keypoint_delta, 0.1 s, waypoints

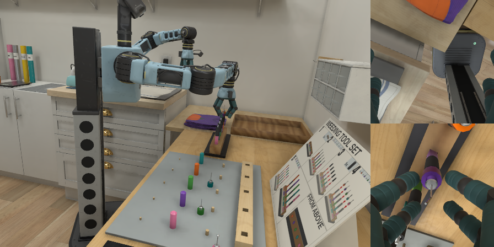R 211 319 1226, 0 100 0, 98 0 22, 25, tips 18 -20 131, 19 21 131, -19 20 131, -19 -20 131. L 15 168 1510, 0 100 0, 21 0 -98, 112, tips 19 66 131, 19 -66 131, -19 -66 131, -19 66 131. Base. Camera 466, 2 29 96, 100 -6 0

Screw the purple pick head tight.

R509500506520499479483499521t500502500i500497500m500498500r500502500 L500500500500500499500500499 B500500500
